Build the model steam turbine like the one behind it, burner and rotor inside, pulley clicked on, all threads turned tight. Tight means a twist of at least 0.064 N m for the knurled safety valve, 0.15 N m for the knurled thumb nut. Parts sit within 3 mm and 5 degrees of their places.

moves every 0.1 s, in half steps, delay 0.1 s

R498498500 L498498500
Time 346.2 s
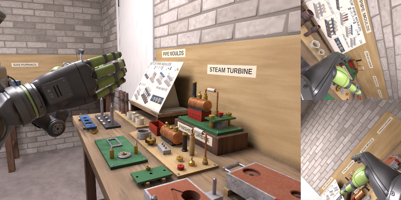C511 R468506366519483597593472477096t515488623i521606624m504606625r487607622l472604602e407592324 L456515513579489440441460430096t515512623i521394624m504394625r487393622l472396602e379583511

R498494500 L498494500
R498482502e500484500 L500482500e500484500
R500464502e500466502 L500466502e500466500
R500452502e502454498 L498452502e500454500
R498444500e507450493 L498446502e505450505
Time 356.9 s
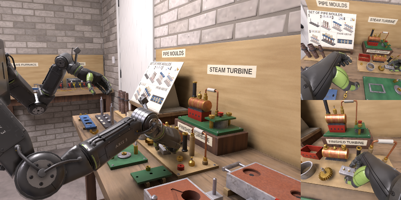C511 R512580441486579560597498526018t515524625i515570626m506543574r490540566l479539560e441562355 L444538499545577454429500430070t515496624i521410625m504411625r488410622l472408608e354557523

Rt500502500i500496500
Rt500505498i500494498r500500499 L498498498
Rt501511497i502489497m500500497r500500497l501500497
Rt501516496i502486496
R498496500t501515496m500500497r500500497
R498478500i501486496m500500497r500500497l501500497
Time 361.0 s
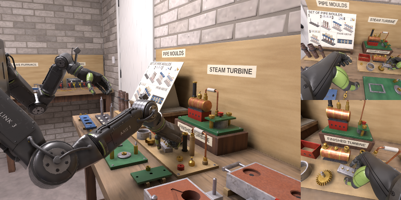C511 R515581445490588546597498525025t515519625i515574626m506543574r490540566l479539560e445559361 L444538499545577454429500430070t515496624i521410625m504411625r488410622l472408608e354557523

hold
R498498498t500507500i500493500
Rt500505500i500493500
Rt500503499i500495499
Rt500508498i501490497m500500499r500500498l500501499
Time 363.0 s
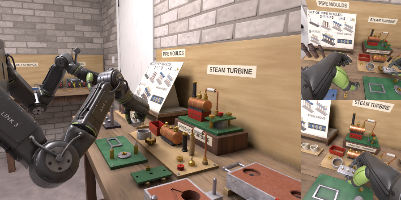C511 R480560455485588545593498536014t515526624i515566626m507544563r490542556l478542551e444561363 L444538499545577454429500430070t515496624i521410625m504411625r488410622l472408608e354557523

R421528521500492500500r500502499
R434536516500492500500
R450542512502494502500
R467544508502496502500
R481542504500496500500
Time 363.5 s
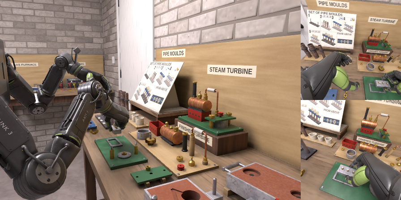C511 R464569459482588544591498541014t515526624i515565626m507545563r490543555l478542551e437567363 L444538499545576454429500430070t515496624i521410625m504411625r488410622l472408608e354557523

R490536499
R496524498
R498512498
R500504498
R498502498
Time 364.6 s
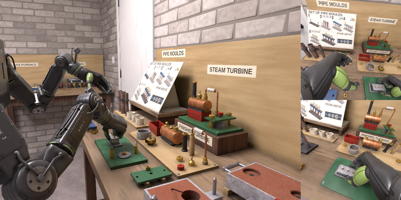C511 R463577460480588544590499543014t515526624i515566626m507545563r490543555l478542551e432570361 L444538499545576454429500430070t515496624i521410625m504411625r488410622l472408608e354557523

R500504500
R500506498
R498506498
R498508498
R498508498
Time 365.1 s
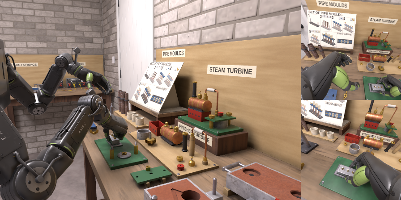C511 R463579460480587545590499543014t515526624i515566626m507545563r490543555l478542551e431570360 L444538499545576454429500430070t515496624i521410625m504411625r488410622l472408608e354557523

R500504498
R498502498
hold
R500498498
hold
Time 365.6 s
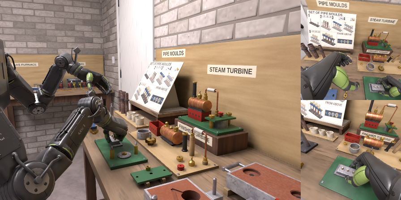C511 R463580460480587545590498543014t515526624i515566626m507545563r490543555l478542551e431570360 L444538499545576454429500430070t515496624i521410625m504411625r488410622l472408608e354557523

R498498498
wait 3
Rt501513497i502487497
Rt501506499i501495499
Rt500499500i500501500
Rt500497500i500503500
Rt500495500i500504500
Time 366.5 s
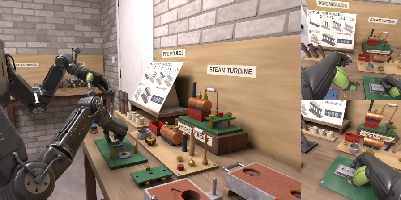C511 R463580460480587545590499543016t515525625i515568626m507545563r490543555l478542551e431570360 L444538499545576454429500430070t515496624i521410625m504411625r488410622l472408608e354557523

Rt500494500i500507500m500499504r500498504l500499503
Rt500497500i500505500m500499507
Ri500502500m500498507r500498507l501498506
R500496498t500501500m499500506r500500504l501499503 L500498498t500497500i500504500m500503500r500504500l500503501
R500474498m499500504r500500504 L521502496500502500500t500491501m500502500
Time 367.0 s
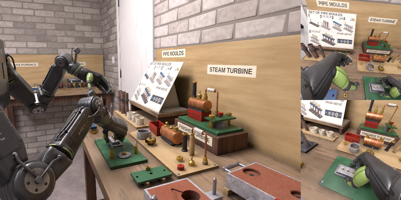C511 R463580460480587545590499543023t515520624i515574626m507543570r490541561l478540555e431570360 L444538499545576454429500430070t515496624i521411625m504411625r488410622l472408608e354557523

R500448496m500500502l500500502 L547508497500506500500t500497500i500503500m500502500r500502500
R511434475502502500500i500499499m500501502r500500502 L571514496502510502500m500501500r500501500
R522432446502506502500t500501500i500498499r500500502 L585518496504514502500t500502500
R533438423504508502500l500500502 L593522495504516500500m500501500
R539446412506510503500m500500501r500499501 L597526495502518500500
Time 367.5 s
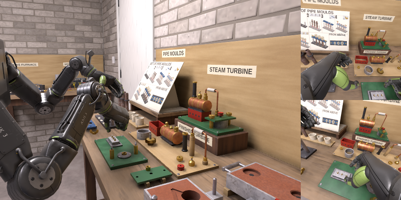C511 R466565453481586546592499540022t515521625i515572625m506544574r490541565l478540558e435567359 L461542499540578451423500437063t515492624i521414625m504414625r488413622l472411609e364556521

R539454406506510503500 L599526496502520502500
R540456404506512503500 L599528496504522502500
R542458404506514503500 L597532495504522500500
R542460404508514501500 L595534497504520500500
R540464404508514501500 L589534498504518500500
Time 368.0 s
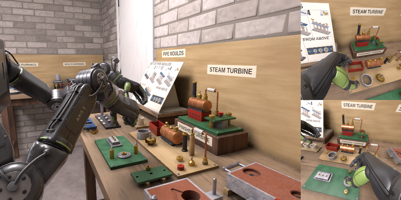C511 R478553427485583553596499529021t515521625i515572625m506543574r490540566l478540559e437561341 L487551497527580446411499454063t515492624i521414625m504414625r488413622l472411609e383551516

R540464404508514503500 L581532498504516498500
R542464404506514503500 L567532498502512498500
R542466404506512501500 L555532498502508500500
R539468406506512501500 L538534501502506500500
R539470406506512501500 L522534501
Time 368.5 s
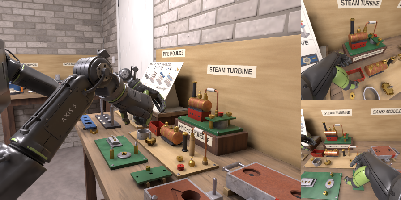C511 R491543398491579561599499516021t515521625i515572625m506543574r490540566l478540559e430553320 L507561496519582446406499466063t515492624i521414625m504414625r488413622l472411609e401542507

R536472414506510501500 L508526501500500498500
R533476423504508500500 L500514502
R528482435502506500500 L498506504
R523486444502504500500
R514490465 L496500502
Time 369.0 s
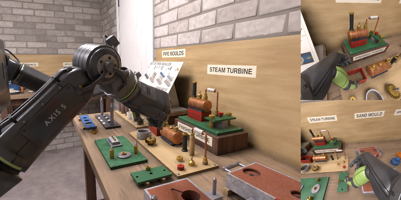C511 R500538379495576565600499509021t515521625i515572625m506543574r490540566l478540559e427550314 L509566496519582446406500467063t515492624i521414625m504414625r488413622l472411609e401542506

R504494486500502500500
hold
hold
L498498500
hold
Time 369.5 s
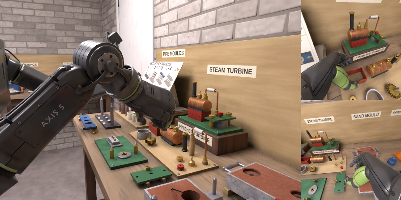C511 R501537376496576565600499508021t515521625i515572625m506543574r490540566l478540559e427549313 L508566496519582446406500466063t515492624i521414625m504414625r488413622l472411609e401543506

R498498502
R496498504
R496498504
hold
hold
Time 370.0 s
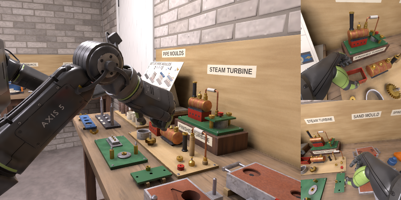C511 R501537377496576565600499508021t515521625i515572625m506543574r490540566l478540559e427549313 L509566496519582446406500466063t515492624i521414625m504414625r488413622l472411609e401543506

L496512498
L495528495502502500500
L495538495
L494536497
L494532499
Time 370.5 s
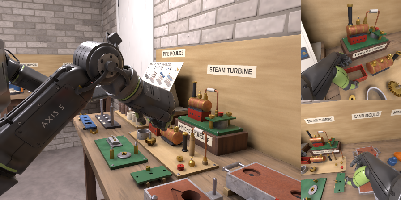C511 R501537377496576565600499508021t515521625i515572625m506543574r490540566l478540559e427549313 L508573495518582446405500467063t515492624i521414625m504414625r488413622l472411609e401544504

L496522500
L498510500
hold
hold
Lt500495500i500506500m500505500r500505500l500505500
hold
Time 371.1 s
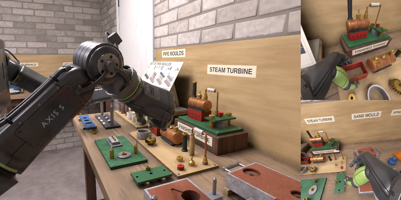C511 R501537377496576565600499508021t515521625i515572625m506543574r490540566l478540559e427549313 L508577495518582446405500467063t515492624i521414625m504414625r488413622l472411609e400546503

Li500505500m500505500r500505500l500504500
Lt500496500i500505500m500505500r500505500l500504500
Lt500496500i500505500m500505500r500505500l500505500
Lt500496500i500505500m500505500r500505500
Lt500498500i500501500m500501500r500505500l500505500
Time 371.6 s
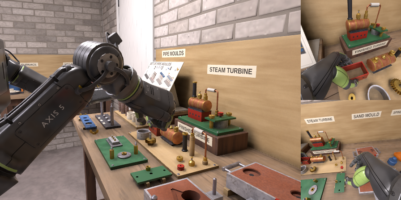C511 R501537377496576565600499508021t515521625i515572625m506543574r490540566l478540559e427549313 L508577495518582446405500467050t515487625i521422625m504422625r488421622l472419609e400546503

Lt500492499i500502500
Lt501486498i500505499m500502499r500501500
Lt500484498i500506499m500503499r500501500
L496494502t500484498i500508499m500505499r500502499l500502500
L496478502i500509499l500501500
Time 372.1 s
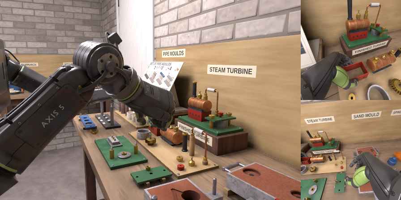C511 R501537377496576565600499508021t515521625i515572625m506543574r490540566l478540559e427549313 L508577495518582446405500467048t516485624i521423625m504422625r487423622l472424609e400546503

L494458497
L481442488500498498500
L464434478
L446440465500498500500
L433448454500498500500
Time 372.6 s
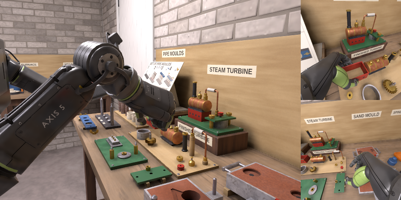C511 R501537377496576565600499508021t515521625i515572625m506543574r490540566l478540559e427549313 L504566493520582447406501466047t516485625i521423625m504423625r487424621l472424609e397547506

L422462444500496500500
L418474442
L417486440498498502500
L417494440498496502500t499484497i500508499r500501500
L418504440e454532499
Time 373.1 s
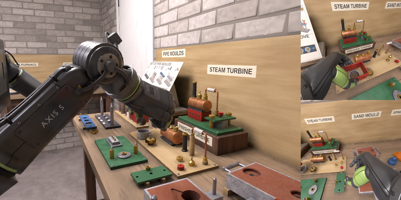C511 R501537377496576565600499508021t515521625i515572625m506543574r490540566l478540559e427549313 L484557478522582448407501463047t516485625i521423625m504423625r487424621l472424609e385557509

L422512444500498500500
L429520451500498502500
L439528456
L455538469498500500500
L472542483
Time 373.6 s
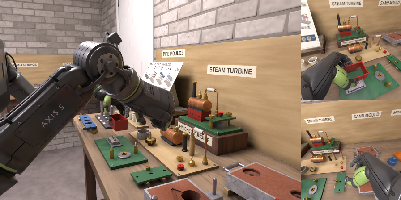C511 R501537377496576565600499508021t515521625i515572625m506543574r490540566l478540559e427549313 L465561464523582448408500460047t515485624i521423625m504423625r487423622l472424609e372565506

L487540492500500500500
L494534499
L498524502
L498514502
L498504500
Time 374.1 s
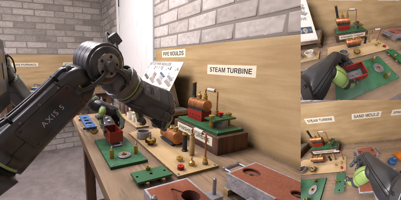C511 R501537377496576565600499508021t515521625i515572625m506543574r490540566l478540559e427549313 L461572461524582448409501459047t515485624i521423625m504423625r487423622l472424609e364570504

L498502500t499485498l501501500
hold
L498498502
hold
hold
hold
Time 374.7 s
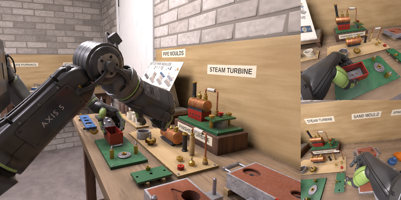C511 R501537377496576565600499508021t515521625i515572625m506543574r490540566l478540559e427549313 L462573461523582448409501460047t515485624i521423625m504423625r487423622l473424609e364570504

hold
L496496502
L494494501
L496496502
hold
L498498502r501502500l499500500
hold
L500498502
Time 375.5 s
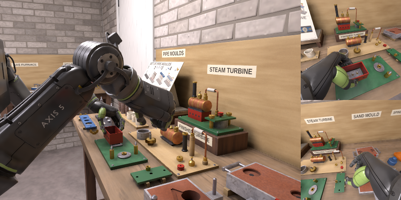C511 R501537377496576565600499508021t515521625i515572625m506543574r490540566l478540559e427549313 L461573462523582448409501460047t515485624i521423625m504423625r487423622l473424609e364570504

L502500502498504500500
L502504500
L500506502
L498508500500500498500
L498508502
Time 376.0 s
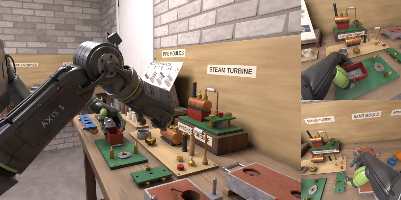C511 R501537377496576565600499508021t515521625i515572625m506543574r490540566l478540559e427549313 L462574462523582447408500461047t515485624i521423625m504423625r488423622l472423609e363570504

L496510502
L496508502
L498504502
hold
hold
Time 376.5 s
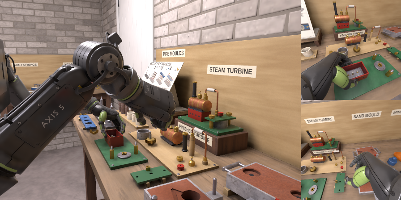C511 R501537377496576565600499508021t515521625i515572625m506543574r490540566l478540559e427549313 L462576462523582447408501461047t515485624i521423625m504423625r488423622l472423609e362570504

Ll501501500
Lt500488499i500506500m500503500
Lt500496500i500502500m500501500r500501500
Lt500501500i500499500m500499500r500499500l499499500
Lt500503500i500497500m500497500r500496500l499496500
Lt500505500i500495500m500495500r500494500l499494500
Lt500505500i500494500m500494500r500493500l501493500
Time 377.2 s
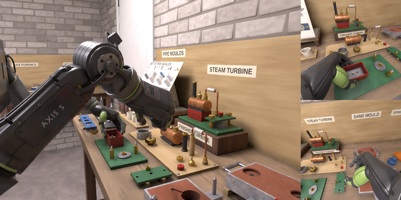C511 R501537377496576565600499508021t515521625i515572625m506543574r490540566l478540559e427549313 L462576462523582447408501461052t515488624i521421626m504421626r488421622l472421609e362570504

Lt500503500
Lt500501500l501496500
L498494500t500499500
L498474500
L498448500t500501500i500499500m500498500r500499500l500498500
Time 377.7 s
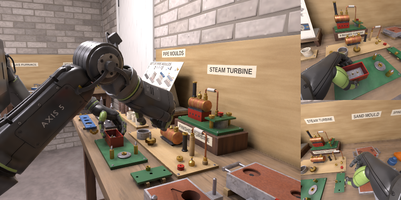C511 R501537377496576565600499508021t515521625i515572625m506543574r490540566l478540559e427549313 L462576462523582447408501461061t515492624i521416626m504416626r488415622l473414609e362570504

L504428500t500501500
L514422502i500499500
L546436503502500502500
L578458505504500502500
L594474507506500503500
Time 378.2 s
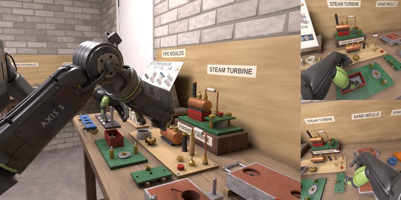C511 R501537377496576565600499508021t515521625i515572625m506543574r490540566l478540559e427549313 L467560462523582448408501461063t515492624i521415626m504414626r488414622l473412609e375565505

L596482507506500503500
L596486507506500503500e573444495
L594490505508500501500e569426510
L594494507508498501500e566424504
L594498509506498501500e565436479
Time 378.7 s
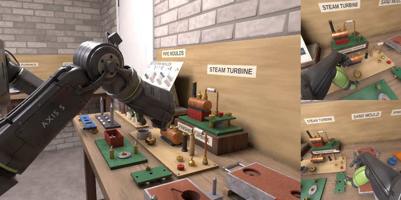C511 R501537377496576565600499508021t515521625i515572625m506543574r490540566l478540559e427549313 L496555463519586453408500462063t515492624i521415626m504414626r488414622l473412609e401546503

L588502508504500500500
L578506505504500500500
L566514506504498500500
L552520504
L528530503
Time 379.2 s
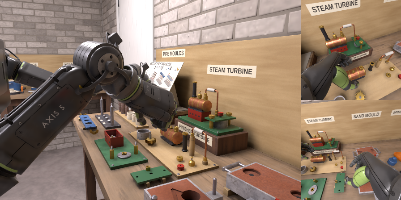C511 R501537377496576565600499508021t515521625i515572625m506543574r490540566l478540559e427549313 L516557465517588456408499462063t515492624i521415626m504414626r488414622l473412609e412535494

L508534503
L498528504
L496514504
L496506502502500500500
L498502500
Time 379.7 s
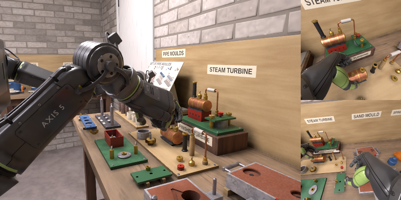C511 R501537377496576565600499508021t515521625i515572625m506543574r490540566l478540559e427549313 L520563465518588457408500461063t515492624i521415626m504414626r488414622l473412609e414535491

L498500500
hold
hold
hold
L496516502
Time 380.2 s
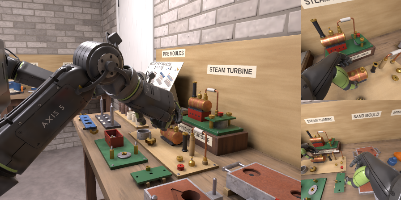C511 R501537377496576565600499508021t515521625i515572625m506543574r490540566l478540559e427549313 L520564465518589458408500461063t515492624i521415626m504414626r488414622l473412609e414535490

L496534502
L496544500
L496542500500500498500
L496536500e496508498
L496524502
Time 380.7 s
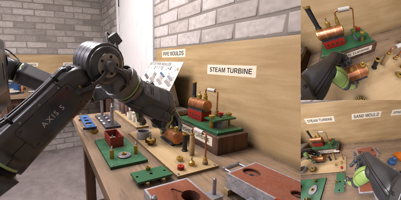C511 R501537377496576565600499508021t515521625i515572625m506543574r490540566l478540559e427549313 L520575465518589458408501462063t515492624i521415626m504414626r488414622l473412609e412539489

L498512504
hold
hold
L496496500t500495500i500505500m500505500r500505500l500504500
hold
Lm500505500r500505500l499504500
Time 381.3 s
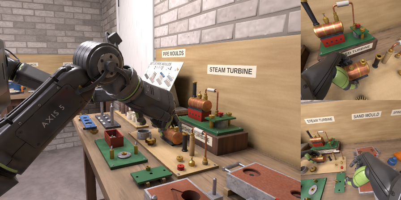C511 R501537377496576565600499508021t515521625i515572625m506543574r490540566l478540559e427549313 L520577465518589458408501461058t515490625i521417626m504416626r488417622l473414610e412539489

Lt500496500i500505500m500505500r500505500l499504500
Lt500496500i500505500m500505500r500505500l500504500
Lt500496500i500505500m500506500r499505500l500504500
Lt500496500i500500499m500506500r499505500l500504500
Lt500494499i500504499m500502499r500505500l500506500
